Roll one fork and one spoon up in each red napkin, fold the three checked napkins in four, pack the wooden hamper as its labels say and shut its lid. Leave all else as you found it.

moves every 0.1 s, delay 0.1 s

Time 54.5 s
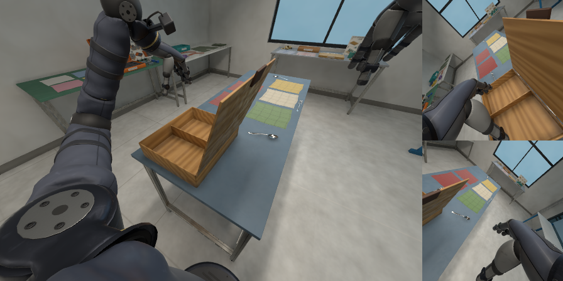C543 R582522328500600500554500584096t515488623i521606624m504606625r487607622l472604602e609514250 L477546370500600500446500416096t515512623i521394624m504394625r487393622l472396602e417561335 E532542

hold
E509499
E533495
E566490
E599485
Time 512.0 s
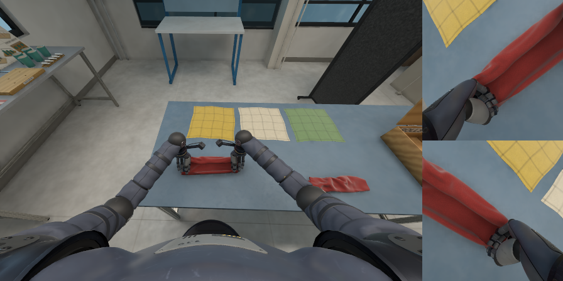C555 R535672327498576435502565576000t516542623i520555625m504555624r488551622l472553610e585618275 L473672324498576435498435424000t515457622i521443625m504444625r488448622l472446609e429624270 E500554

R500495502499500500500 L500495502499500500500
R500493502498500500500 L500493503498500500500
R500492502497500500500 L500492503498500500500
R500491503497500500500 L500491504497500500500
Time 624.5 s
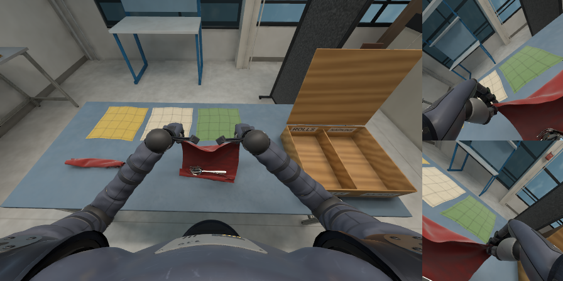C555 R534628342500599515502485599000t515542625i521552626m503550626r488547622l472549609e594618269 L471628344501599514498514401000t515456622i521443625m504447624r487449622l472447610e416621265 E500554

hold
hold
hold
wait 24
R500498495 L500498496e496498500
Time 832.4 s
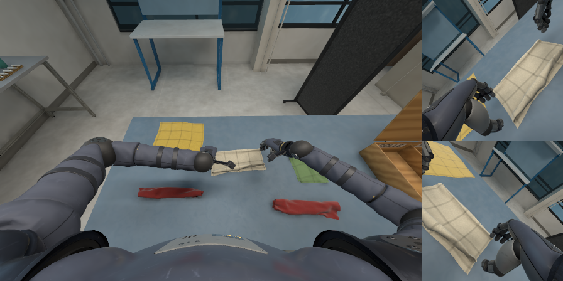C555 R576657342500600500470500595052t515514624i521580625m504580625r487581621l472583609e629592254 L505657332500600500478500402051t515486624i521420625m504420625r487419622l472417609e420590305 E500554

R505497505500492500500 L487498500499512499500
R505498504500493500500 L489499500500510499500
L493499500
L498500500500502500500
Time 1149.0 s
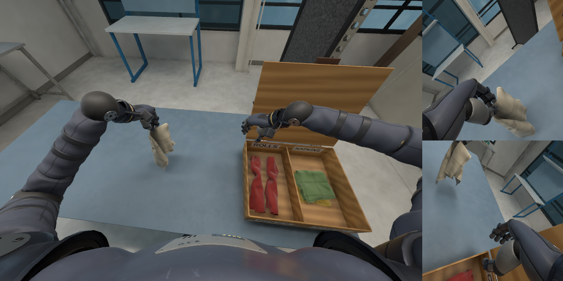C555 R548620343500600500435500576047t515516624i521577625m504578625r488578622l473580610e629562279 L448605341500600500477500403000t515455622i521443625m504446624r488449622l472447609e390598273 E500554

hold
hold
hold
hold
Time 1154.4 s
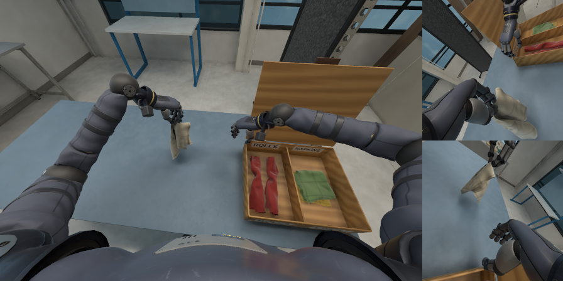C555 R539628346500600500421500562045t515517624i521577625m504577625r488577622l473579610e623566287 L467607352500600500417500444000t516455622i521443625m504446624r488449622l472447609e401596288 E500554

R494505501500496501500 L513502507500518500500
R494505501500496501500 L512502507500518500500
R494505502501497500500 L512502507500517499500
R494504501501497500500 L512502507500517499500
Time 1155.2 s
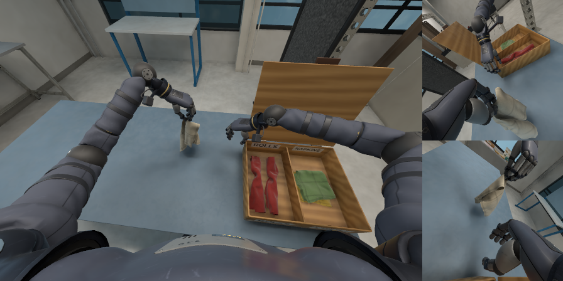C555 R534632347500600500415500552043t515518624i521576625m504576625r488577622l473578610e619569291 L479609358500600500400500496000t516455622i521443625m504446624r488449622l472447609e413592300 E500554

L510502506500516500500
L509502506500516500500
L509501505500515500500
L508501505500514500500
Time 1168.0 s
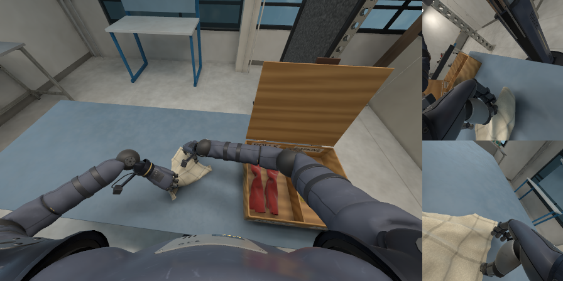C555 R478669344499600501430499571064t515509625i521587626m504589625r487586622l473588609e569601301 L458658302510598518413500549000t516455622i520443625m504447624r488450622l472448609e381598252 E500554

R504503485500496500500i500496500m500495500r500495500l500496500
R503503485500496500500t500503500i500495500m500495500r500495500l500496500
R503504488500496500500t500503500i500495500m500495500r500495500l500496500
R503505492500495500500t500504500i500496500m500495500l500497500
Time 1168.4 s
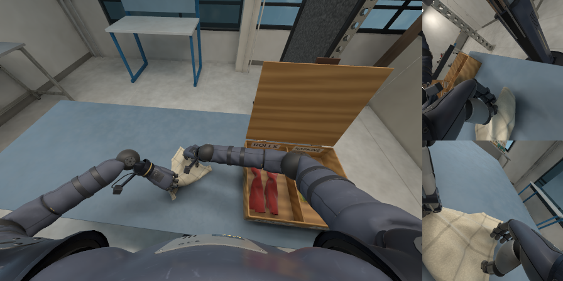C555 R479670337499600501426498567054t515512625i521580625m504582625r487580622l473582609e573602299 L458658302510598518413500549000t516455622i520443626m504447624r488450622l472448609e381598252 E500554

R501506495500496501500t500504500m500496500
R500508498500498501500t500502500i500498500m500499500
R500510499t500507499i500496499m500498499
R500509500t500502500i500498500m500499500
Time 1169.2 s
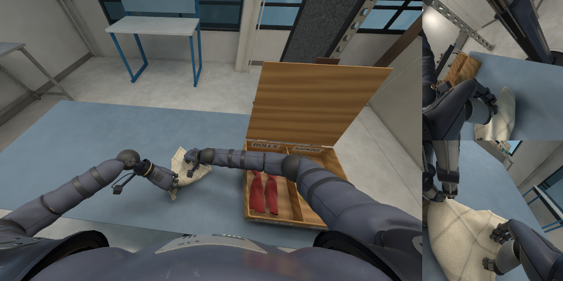C555 R479675336498600501423498563044t515518624i521577625m504577625r487578622l473580609e573604298 L458658302510598518413500549000t516455622i520443625m504447624r488450622l472448609e381598252 E500554

Rt500499500m500499500r500499500
Rt500503500i500498500r500494500l500493500
Rt501510499i500495499m500497499
R501503500501500500500t501515498i500492499m500496499
R501503500t501515497i500493499m500496499r500497500l500498500
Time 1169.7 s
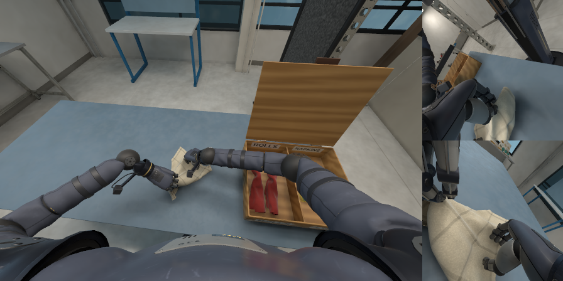C555 R479675336498600501423498563040t515520624i521574625m504575625r487573622l473574609e573604298 L458658302510598518413500549000t516455622i520443626m504447624r488450622l472448609e381598252 E500554

Rt501511498i500494499m500495499r500497500l500497500
Rt501507499i500495500m500495500r500496500l500496500
Ri500496500m500496500r500496500l500496500
Rt500504500i500496500m500496500r500496500l500496500
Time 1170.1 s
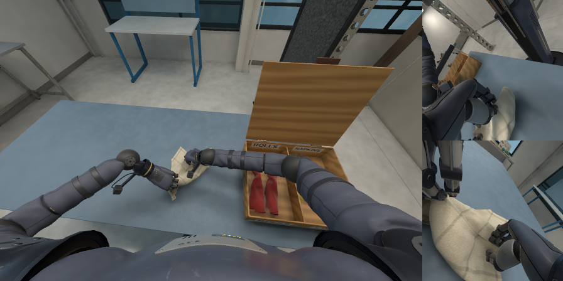C555 R479675336498600502423497563017t516536621i521566624m504569624r488569622l473571609e573604297 L458658302510598518413500549000t516455622i520443626m504447624r488450622l472448609e381598252 E500554

R501501500500500501500t500504499i500496499m500496500r500496500l500496500
Rt500504499i500496499m500496500r500496500l500496500
R500501500t500504499i500496499m500497500r500496500l500497500
R500501499501500500500i500497500m500498500l500497500
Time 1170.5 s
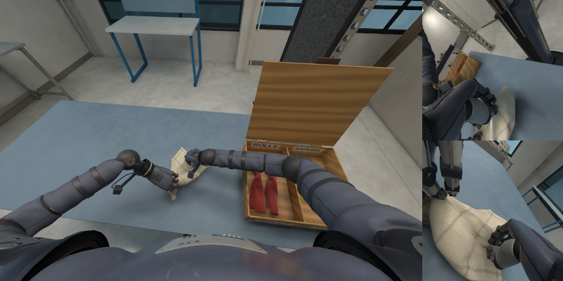C555 R480675336497600502423497563007t517540621i521561623m504564624r488564622l472565609e574604297 L458658302510598518413500549000t516455622i520443626m504447624r488450622l472448609e381598252 E500554

Rm500498500r500498500
Rt500502500i500498500r500498500l500498500
Rt500503500i500497500m500498501r500498500l500498500
Rm500498500r500498500
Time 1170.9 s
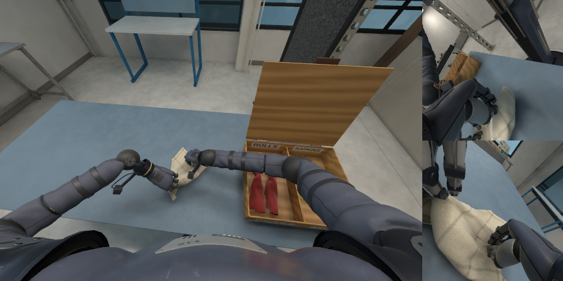C555 R479675336497600503423496563003t517542620i521559623m504561624r488560622l472562609e574605297 L458658302510598518413500549000t516455622i520443626m504447624r488450622l472448609e381598252 E500554

Rt500504499i500496499m500497500r500498500l500498500
Ri500496499r500497500l500497500
Rt500505499i500495499m500498500
R500501500m500498500
Rr500499500l500499500
Rt500506498i500494498m500497499r500498500l500498500
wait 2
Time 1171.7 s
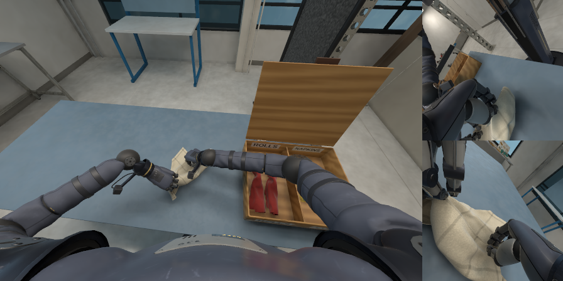C555 R479675336497600503423496563000t517543622i521558624m504558624r488555622l472557609e574605297 L458658302510598518413500549000t516455622i520443626m504447624r488450622l472448609e381598252 E500554

R500500500t500507497i499493498
Rt500508497m500497499
R500499501
Ri500492498
R500499500500500501500m500497499r500499500l500499500
Rt500509497
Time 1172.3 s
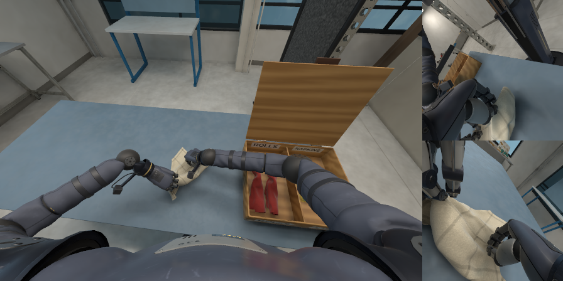C555 R479675336497600503423496563000t517543622i521558625m504557624r488554622l472556609e574604297 L458658302510598518413500549000t516455622i520443625m504447624r488450622l472448609e381598252 E500554

Rm500496499
Rr500499500
Rt500510496i499492497l500499500
Ri499491497
Rt500512495m500496498 Lt501488495i500511496
R499495501500499499500i500490496m500495498 L498496500t501487495
R498490502t501513495r500499500e499491508 L495493500500501500500
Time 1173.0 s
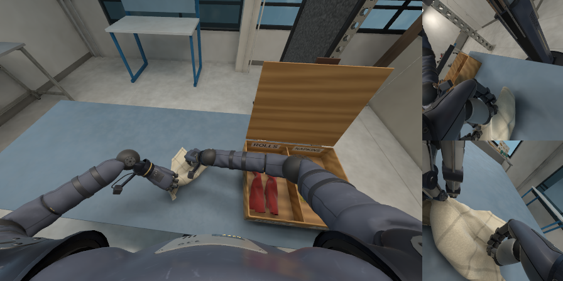C555 R479675336496600503423495563000t516543622i520558625m504557625r488553622l472555609e574605297 L458658302510598518413500549000t516455622i521443626m504447624r488450622l472448609e381598252 E500554

R496486504500499500500 L493490501
R495484504499498500500 L492489501499502500500r500501500
R494482504499497499500i499489496l501499500 L491488501m500504498
R493481505 L490488502499502501500
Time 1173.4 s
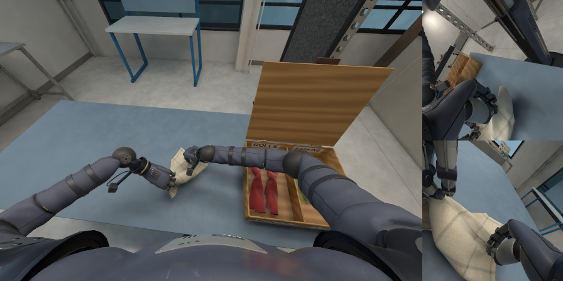C555 R478669337497600502421496562000t517543622i521558625m504556625r488552622l472554609e574601300 L455654302510598518414500550000t516455622i522443626m504447624r488450622l472448609e380595252 E500554

R492481506499498499500 L489487502
R492480506499497499500 L488487502499502500500i499512495
R492479507499497499500 L487487502499502500500t501487494
R491479508499497499500 L486487503499502501500
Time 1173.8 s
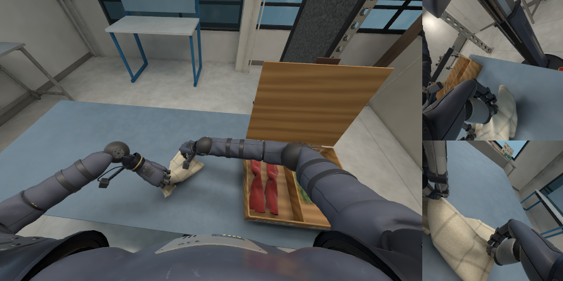C555 R475662339498600501419498559000t517543622i520558625m504556625r488552622l473554609e571596304 L451649303510598517415500552000t516455622i522443626m504447624r488451622l472448609e377591252 E500554

R490479508500497499500 L486487503499502501500
R489479508500498499500 L486488503
R488480509t500513494 L486489504499501500500
R488480509e489486508 L485489504499501501500
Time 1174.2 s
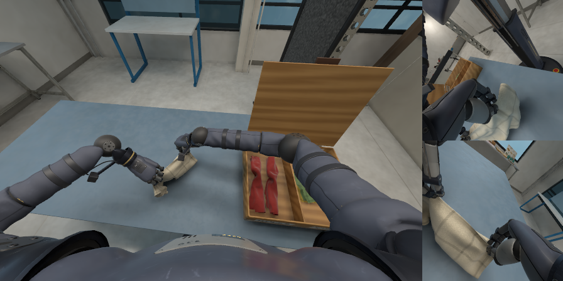C555 R471652343500600500417500555000t517543622i520558625m504554624r488552622l473553609e568590308 L445643305510598515416500555000t516455622i522443626m504447624r488450622l472448609e375586252 E500554

R489481510 L485489505
R488482510 L485490507499500501500
R488484510 L485490508
R487483511 L486491507
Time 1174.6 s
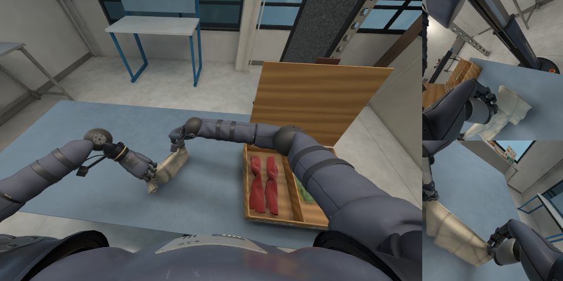C555 R466645346500600500417500555000t517544622i520558625m504553624r488552622l473553609e562585311 L439639307509599514417500555000t516454622i522443626m503447624r488450622l472448609e373583253 E500554

R488485511500501500500 L487492507499501501500
R489486510 L487493508
R489488510 L488494508
R490489510 L489495507499500500500
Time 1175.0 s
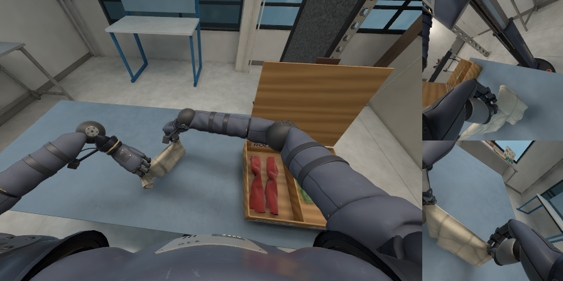C555 R460637351500600500417500556000t517544622i521558625m504553623r488552622l473553609e556581313 L432635311508599512417500556000t516454622i522443626m503447625r488450622l472448609e373581254 E500554

R491490508 L490495506
R493492507 L492496505
R496496505 L495498502500500501500
R500499502 L498500500
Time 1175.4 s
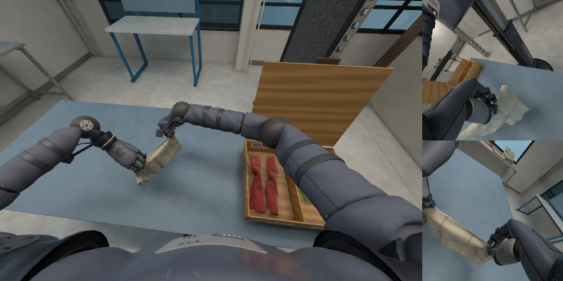C555 R455633354500600500417500556000t517544622i521558625m504553623r488552622l473553609e551579313 L428633314509599512417501556000t516454622i522443625m503447625r488450622l472448609e373580255 E500554

hold
R502500501
hold
hold
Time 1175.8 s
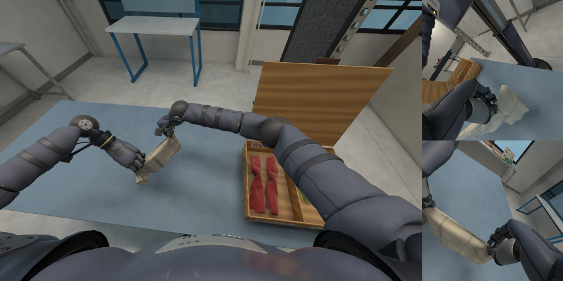C555 R455633355500600500417500556000t517544622i521558625m504553623r488552622l473553609e550578314 L427633314508599512417500556000t516454622i522443625m503447625r488450622l472448609e372580255 E500554

hold
hold
hold
hold
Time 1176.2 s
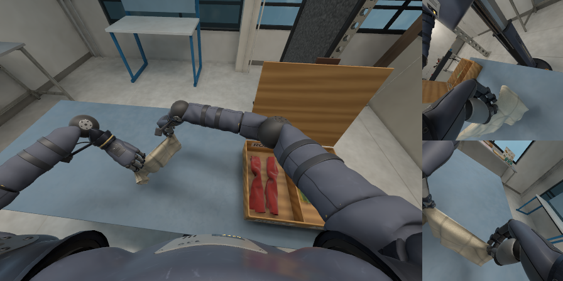C555 R455633355500600500417500556000t517544622i521558625m504553623r488552622l473553609e550578313 L427633314508599512417500556000t516454622i522443625m503447625r488450622l472448609e373580255 E500554

hold
hold
hold
hold
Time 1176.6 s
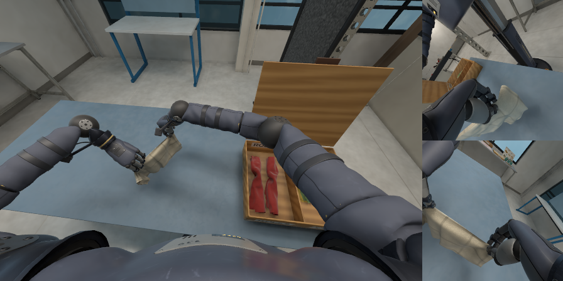C555 R455633355500600500417500556000t517544622i521558625m504553623r488552622l473553609e550578313 L427633314508599512417500556000t516454622i522443625m503447625r488450622l472448609e373580255 E500554

hold
hold
hold
hold
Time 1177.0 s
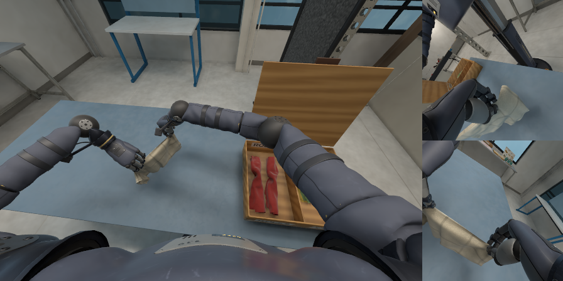C555 R455633355500600500417500556000t517544622i521558625m504553623r488552622l473553609e550578313 L427633314508599512417500556000t516454622i522443625m503447625r488450622l472448609e373580255 E500554

hold
hold
hold
hold
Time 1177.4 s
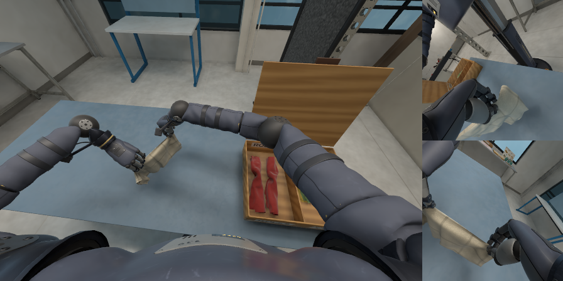C555 R455633355500600500417500556000t517544622i521558625m504553623r488552622l473553609e550578313 L427633314508599512417500556000t516454622i522443625m503447625r488450622l472448609e373580255 E500554

hold
R502504501 L501505498
R503509500501501501500 L502509498500500501500
R504512499 L502511497501500502500
R505513499501500502500 L503512496501500502500
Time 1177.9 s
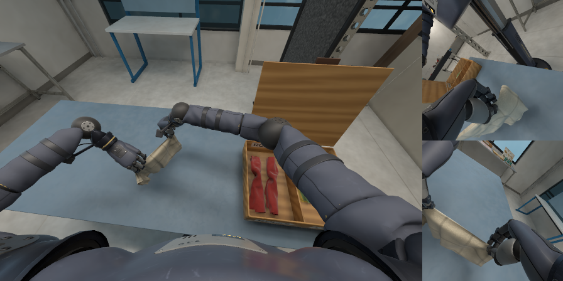C555 R455635354499600500417499556000t517544622i521558625m504553623r488552622l473553609e551580313 L428635314507599512417499556000t516454622i522443625m503447625r488450622l472448609e373581255 E500554

R506513499501500502500 L504513496501500502500
R507514499502500502500 L505514496501500502500
R507515498502500502500e510507498 L505515495501500503500
R509515497502500503500 L506515494502500503500e500501498
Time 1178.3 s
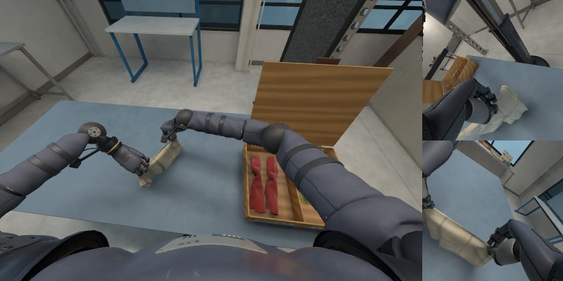C555 R457640353496600502417495556000t517544622i521558625m504553623r488552622l473553609e553583312 L429640313504599514417496556000t516454622i522443625m503447625r488450622l472448609e373583254 E500554

R511514497503500504500 L508514494502500504500e499500498
R512515495503501504500 L510514493503500505500e501503498
R514515495503501504500 L512514492503500505500
R515515494504500505500 L514515491503500505500
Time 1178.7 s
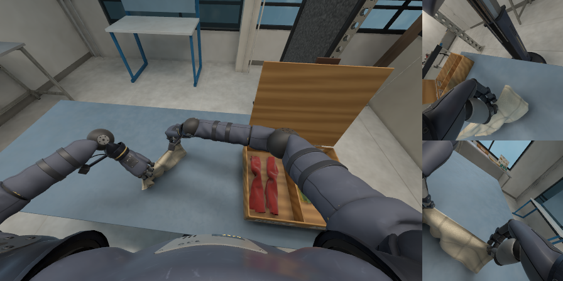C555 R460646351491599506418489556000t517544622i521558625m504553623r488552622l473553609e559587310 L433646311499598518418488556000t516454622i522443626m503447625r488450622l472448609e374584254 E500554

R516515494504500506500 L515514491504500505500
R517515494504500505500 L515514492504500505500
R518514495503500505500 L516513493503500505500
R518514495503500505500 L516513492502500505500
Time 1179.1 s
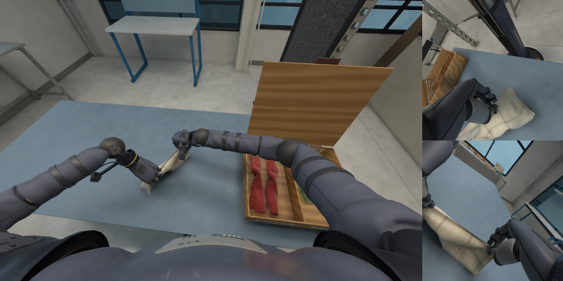C555 R466652349483598511419480555000t517544622i521558625m504553623r488552622l473553609e568594306 L438652308491597523419480555000t516454622i522443626m503446625r488451622l472448609e375587254 E500554

R518513496503500504500 L516513493503500504500
R518512496503500504500 L517513493503500504500
R519512496503501504500 L518512493502500504500
R519512496503501504500 L518511493502500504500
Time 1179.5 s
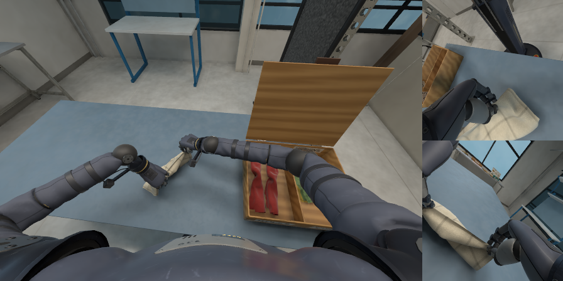C555 R473657347477596515420472554000t517544622i521558625m504553623r488552622l473553609e576600300 L445657306485595527421472554000t516454622i522443626m503446625r488450622l472448609e379593255 E500554

R519511497503500504500 L518511494503500504500
R519510497503500504500 L517510495503500504500
R519510498502500503500 L517509495502500503500
R519509499501500502500 L517508496501500502500
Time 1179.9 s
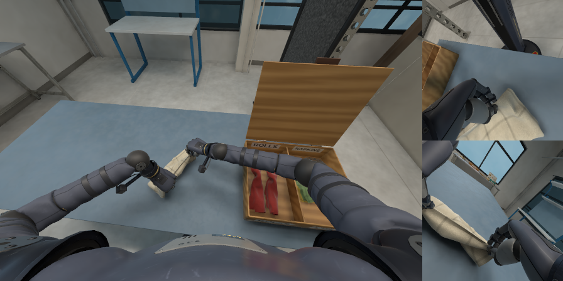C555 R480661345471594519422466553000t517544622i521558625m504553623r488552622l473553609e583605294 L452661305480593531423466553000t516454622i522443626m503446625r488451622l472448609e384599256 E500554

R518508499502500502500 L517508496501500502500
R517508499 L516507496501499502500
R516507499501500501500 L515506496501499502500
R516506499501500502500 L514506496501500502500
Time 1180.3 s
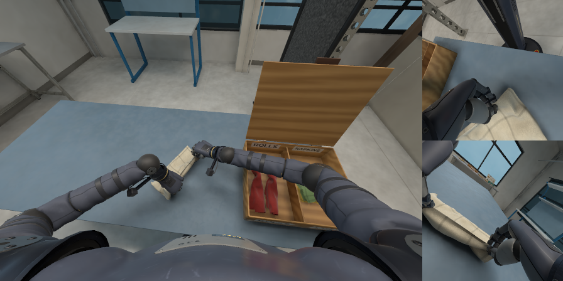C555 R486665344469593521423463552000t517544622i521558625m504553623r488552622l473553609e589606290 L459664304477592532423463552000t516454622i522443626m503446625r488450622l472448609e389604258 E500554

R515505499 L513506496
R514504499501500501500 L512505497501500501500
R513504499501500501500 L511504497501500501500
R511504500501500501500 L510503497
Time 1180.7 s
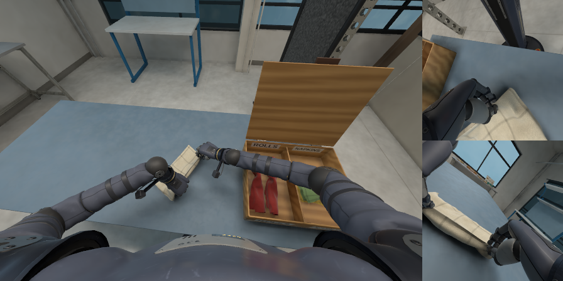C555 R491666344467592522424461552000t517544622i521558625m504553623r488552622l473553609e593606287 L463666303476591534424461552000t516454622i522443626m503446625r488450622l472448609e393608260 E500554

R507502500 L506502498500500501500
R504501501
L500500498
L500500498
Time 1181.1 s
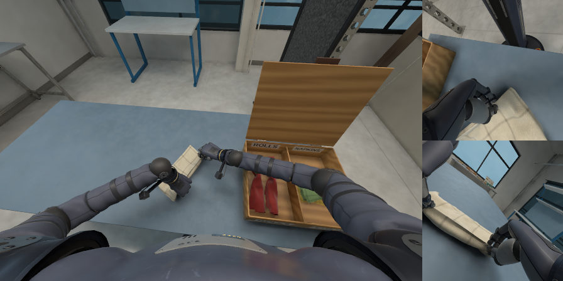C555 R494667343466591522424459551000t517544622i521558625m504553623r488552622l473553609e595606285 L466667303474590534425459552000t516454622i522443626m503446625r488450622l472448609e395610260 E500554

hold
hold
R503500503 L502501500
R505500505 L504501502
R507501507500501499500 L505501504499500499500
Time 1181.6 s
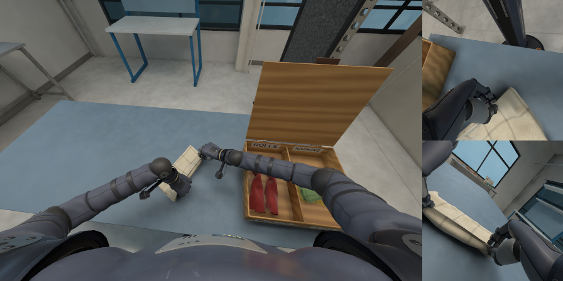C555 R494667344466591522424459551000t517544622i521558625m504553623r488552622l473553609e595606286 L466667303475590534425459551000t516454622i522443626m503446625r488450622l472448609e396610261 E500554

R508501507 L506501505
R509502507500500499500 L507501505499500499500
R510502508499500499500 L508502505
R510501509499500498500 L509502506499500499500
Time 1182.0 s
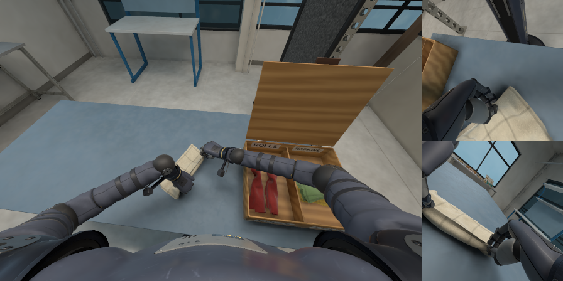C555 R497668347467592522424460552000t517544622i521558625m504553623r488552622l473553609e596604287 L469668306476591533424461552000t516454622i522443626m503446625r488450622l472448609e398611263 E500554

R510502509 L508502506
R510502509 L509502506499500498500
R511502508499500499500 L509502506
R511502508499500498500 L509502506
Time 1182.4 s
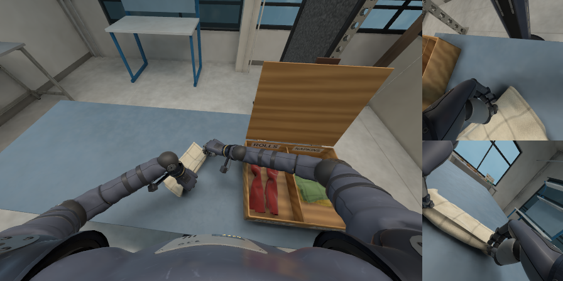C555 R500668350468593521423462552000t517544622i521558625m504553623r488552622l473553609e596600291 L473668309477592532423463552000t516454622i522443626m503446625r488450622l472448609e402613265 E500554

R511503508 L510503505499500499500
R511503508 L509503505
R511502507499501499500 L509503504499500499500
R511502506 L508503504
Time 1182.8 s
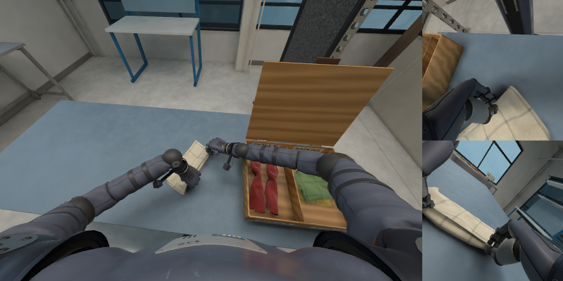C555 R504669353470593520423464552000t517544622i521558625m504553623r488552622l473553609e597597293 L477669312478592531423464553000t516454622i522443626m503446625r488450622l472448609e405614268 E500554

R510503506500500499500 L508503503500500499500
R509503505500500499500 L507502502
R507502504 L505502501500500499500
R505501503500500499500 L503501500
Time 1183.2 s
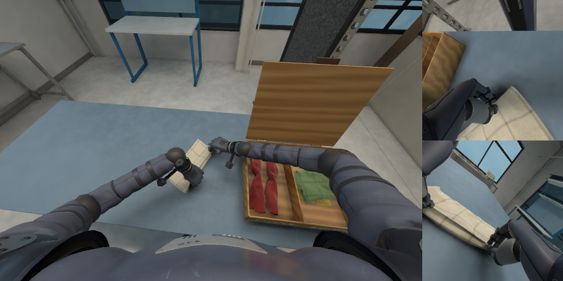C555 R507671355471594520423465553000t517544622i521558625m504553623r488552622l473553609e598594295 L480670314480593531423465553000t516454622i522443626m503446625r488450622l472448609e408615270 E500554

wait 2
L500501498
hold
R505503498 L503503496500499501500
R508505496501500501500t500512495 L507505494t501488495i498512496
